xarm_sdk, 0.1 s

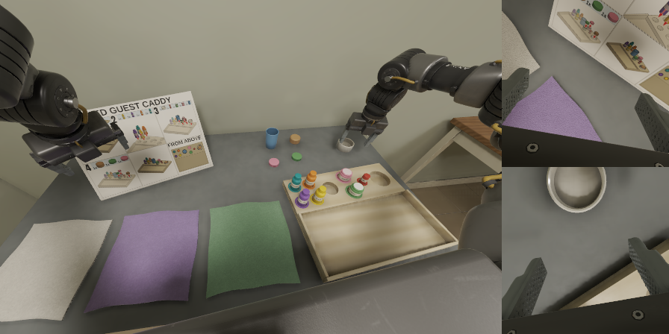R 570 -534 99, 11 -4 -99, -42 -91 -1, 85. L 482 284 264, 40 28 -87, 57 -82 0, 110. Base. Head -11 49. Camera 127 -16 554, 65 -13 -75, -20 -98 0
right.set_servo_cartesian([569.9, -533.9, 99.5, -179.6, -6.5, -24.7])
right.set_gripper_position(660)
left.set_servo_cartesian([481.8, 284.4, 264.1, -179.9, -29.2, 34.9])
left.set_gripper_position(850)
base.move(0.0, 0.0, 0.0)
head.move(-11.5, 48.7)

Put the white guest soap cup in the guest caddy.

right.set_servo_cartesian([607.2, -552.6, 97.2, -179.6, -6.5, -30.7])
right.set_gripper_position(699)
left.set_servo_cartesian([482.0, 284.9, 263.8, -179.9, -29.1, 34.9])
base.move(0.1, 0.0, 0.0)
